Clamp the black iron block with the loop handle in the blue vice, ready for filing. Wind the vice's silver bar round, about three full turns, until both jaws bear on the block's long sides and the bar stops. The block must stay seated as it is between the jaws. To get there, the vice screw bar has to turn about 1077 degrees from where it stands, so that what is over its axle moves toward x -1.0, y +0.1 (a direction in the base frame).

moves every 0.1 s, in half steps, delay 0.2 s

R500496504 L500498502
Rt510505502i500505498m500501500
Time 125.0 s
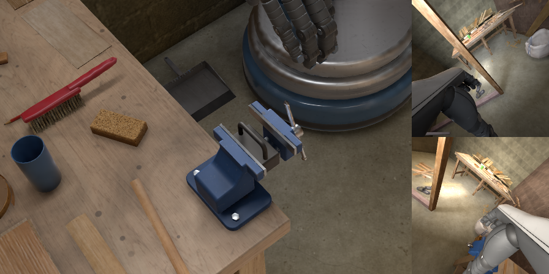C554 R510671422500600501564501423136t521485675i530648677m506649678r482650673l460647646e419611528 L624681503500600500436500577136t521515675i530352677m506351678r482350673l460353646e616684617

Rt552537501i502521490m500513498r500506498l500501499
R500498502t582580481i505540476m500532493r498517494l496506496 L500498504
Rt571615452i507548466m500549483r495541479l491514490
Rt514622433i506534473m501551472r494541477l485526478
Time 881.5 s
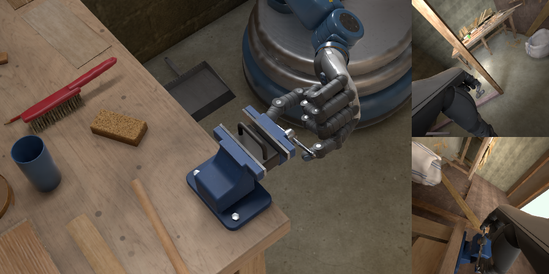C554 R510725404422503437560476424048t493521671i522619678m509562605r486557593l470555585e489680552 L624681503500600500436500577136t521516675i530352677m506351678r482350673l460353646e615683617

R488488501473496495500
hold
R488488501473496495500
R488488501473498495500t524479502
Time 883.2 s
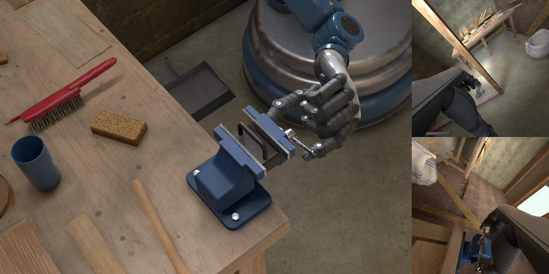C554 R511725403422502437560471425049t493521671i522620678m509562605r486557593l470555585e489680551 L624681503500600501436500577136t521516675i530352677m506351678r482350673l460353646e615683617

R488488501473498493500t530478502
Rt531478502
R488488501471498493500
hold
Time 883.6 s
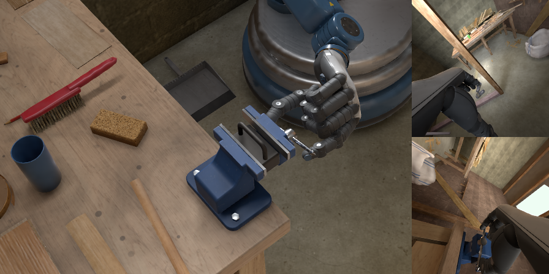C554 R511725403423502437560469426049t493521671i522620678m509562605r486557593l470555585e489680551 L624681503500600501436500577136t521516675i530352677m506351678r482350673l460353646e615683617

hold
R488488501473498493500t526479502
R488488501471498493500
hold
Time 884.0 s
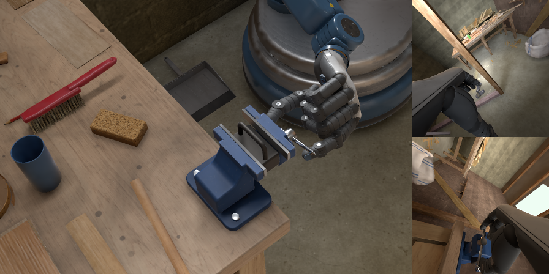C554 R511725403422502437559468426049t493521671i522620678m509562605r486557593l470555585e489680550 L624681503500600501436500577136t521516675i530352677m506351678r482350673l460353646e615683617

hold
R488488503473498491500
hold
R488488501471496491500
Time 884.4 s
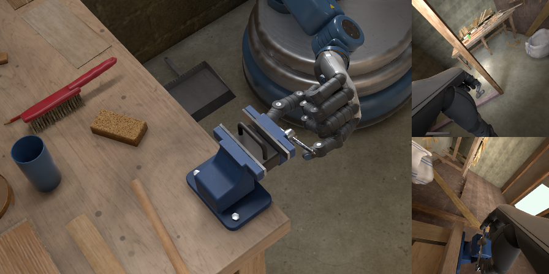C554 R511725403422501437559467426049t493521671i522620678m509562605r486557593l470555585e489680550 L624681503500600501436500577136t521516675i530352677m506351678r482350673l460353646e615683617

hold
R488488501473498491500
R488488501473498493500t528478502
R488488501471498493500t530478502
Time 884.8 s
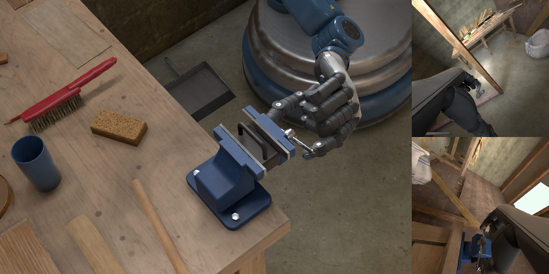C554 R511725403422502437559465427048t493521671i522620678m509562605r486557593l470555585e489680549 L624681503500600500436500577136t521516675i530352677m506351678r482350673l460353646e615683617

hold
hold
R488488503473498491500
R488488503471498491500
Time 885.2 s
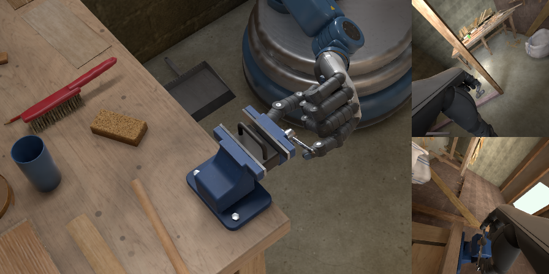C554 R511725403422501437559465427049t493521671i522620678m509562605r486557593l470555585e489680549 L624681503500600501436500577136t521516675i530352677m506351678r482350673l460353646e615683617

hold
hold
R488488503473498491500
hold
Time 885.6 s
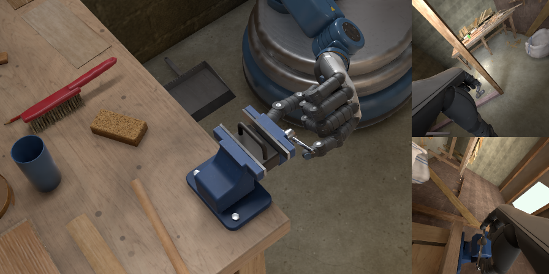C554 R511725403422501437558464427048t493521671i522620678m509562605r486557593l470555585e489680549 L624681503500600501436500577136t521516675i530352677m506351678r482350673l460353646e615683617

hold
R488488501473496491500
hold
R488488501473498489500i477532489
hold
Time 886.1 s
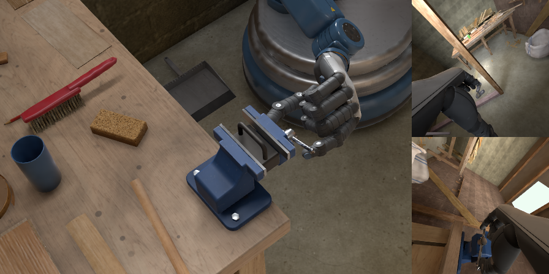C554 R511725403422501437558463428048t493521671i522620678m509562605r486557593l470555585e489680548 L624681503500600501436500577136t521516675i530352677m506351678r482350673l460353646e615683617

R488488501471496491500
hold
hold
R488490501473498491500
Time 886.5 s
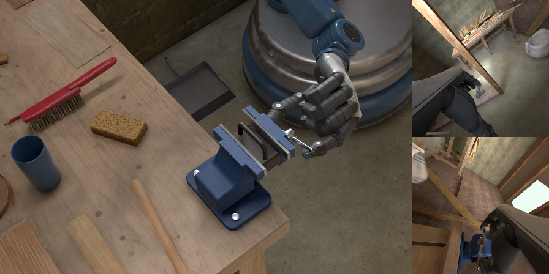C554 R511725403422501437558461428048t493521671i522620678m509562605r486557593l470555585e490680548 L624681503500600501436500577136t521516675i530352677m506351678r482350673l460353646e615683617

R488490501471498491500
Rt530478502
hold
R488490501471498491500
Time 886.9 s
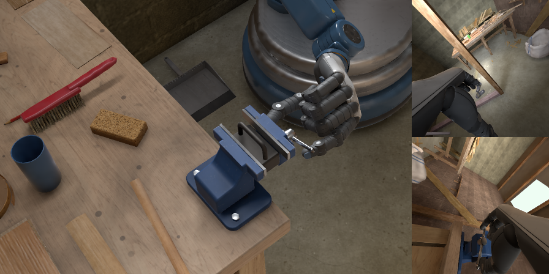C554 R511725403422501437558460428048t493521671i522621678m509562605r486557593l470555585e490680548 L624681503500600500436500577136t521516675i530352677m506351678r482350673l460353646e615683617

R490490499471498489500
hold
Ri478531489
R492490501475496489500t520480501i482528490
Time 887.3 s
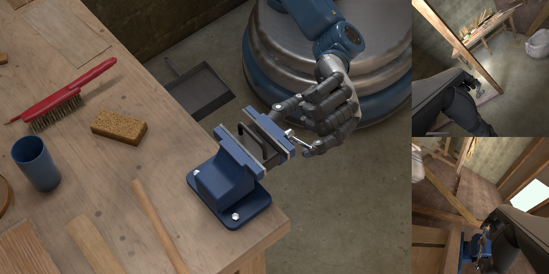C554 R510725403422500438557459429052t498519671i517624677m509562605r486557593l470555585e490680547 L624681503500600501436500577136t521516675i530352677m506351678r482350673l460353646e615683617

R492488501474494487500i483528490 L500498504
R492488501474494485500i484527491
Ri485527491
R494490501i486527492
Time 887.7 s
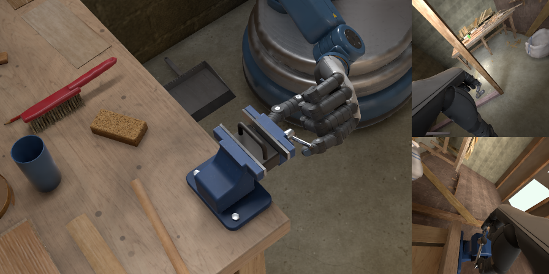C554 R510725403421498438557458429052t499519671i518624677m509562605r486557593l470555585e491680546 L624681503500600501436500577136t521516675i530352677m506351678r482350673l460353646e615683617

R494490501474494487500i487527492
Ri488527493
R492490499474494485500i488526493
Ri488526493
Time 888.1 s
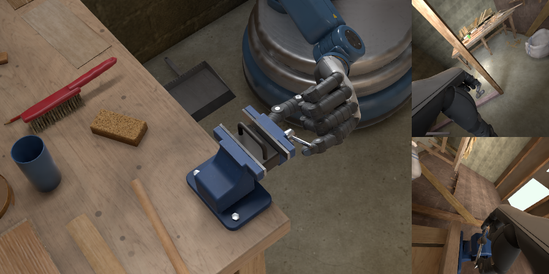C554 R510725403421498438557457430052t499520671i519623677m509562605r486557593l470555585e491680545 L624681503500600500436500577136t521516675i530352677m506351678r482350673l460353646e615683617

Ri488526493
Ri488525493
R494492499476496486500i488525494
hold
R492492499476494484500i488524494
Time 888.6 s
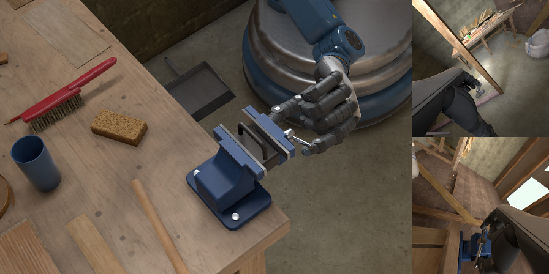C554 R510725403422498438556455431052t499519671i520623678m509562605r486557593l470555585e491680545 L624681503500600501436500577136t521516675i530352677m506351678r482350673l460353646e615683617

Ri488524494
R492492499474496485500
Ri488524494
Ri487523494
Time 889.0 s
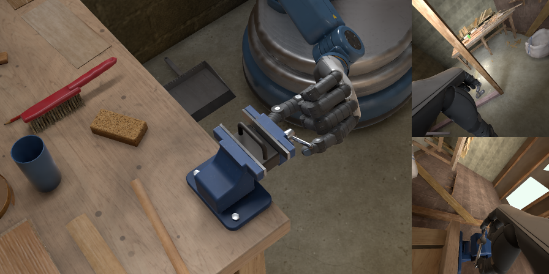C554 R510725403422498437556454431052t498519671i521623678m509562605r486557593l470555585e491680545 L624681503500600500436500577136t521516675i530352677m506351678r482350673l460353646e615683617

R492492499476496484500
hold
R492492499474496485500i487522494
hold
R492494499474496485500
R492494499474496485500i486522495
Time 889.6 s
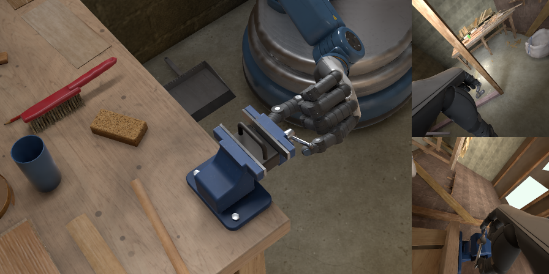C554 R510725403422497438556453432051t498519671i522622678m509562605r486557593l470555585e491680544 L624681503500600500436500577136t521516675i530352677m506351678r482350673l460353646e615683617

R492494499474496485500
R492494499474496485500
R492494499474496483500i486522494
hold
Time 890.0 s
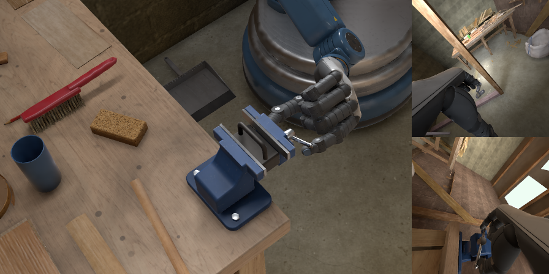C554 R510725403422497437556452433052t497519671i522622678m509562605r486557593l470555585e491680544 L624681503500600500436500577136t521516675i530352677m506351678r482350673l460353646e615683617

R492494501474498485500i485522494
R490494501472498485500i485522494
hold
hold
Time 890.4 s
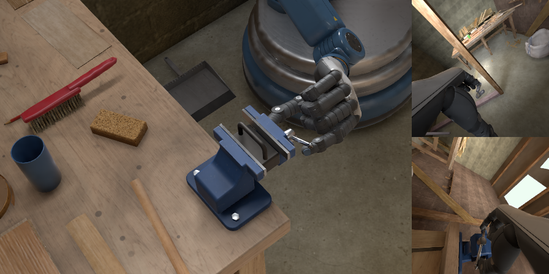C554 R511725403422498437555451433052t496518671i522621678m509562605r486557593l470555585e491680544 L624681503500600500436500577136t521516675i530352677m506351678r482350673l460353646e615683617

R490494501472498485500
Ri484522494
hold
hold
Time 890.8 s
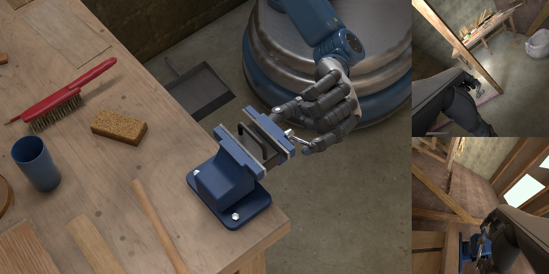C554 R511725403422498437555449434052t496518671i522621678m509562605r486557593l470555585e491680544 L624681503500600500436500577136t521516675i530352677m506351678r482350673l460353646e615683617

Ri483522494
hold
R490494501470498485500
Ri483521493
R490492501470500485500
Ri482522493
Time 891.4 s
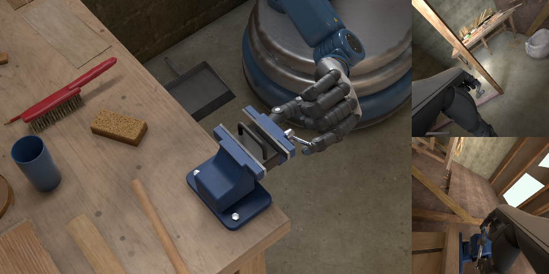C554 R511725402423499437555448435052t495518671i522621679m509562605r486557593l470555585e492680544 L624681503500600500436500577136t521516675i530352677m506351678r482350673l460353646e615683617

R490494501470500487500
hold
R488494501468500485500t529481502i481523494
Rt525482502
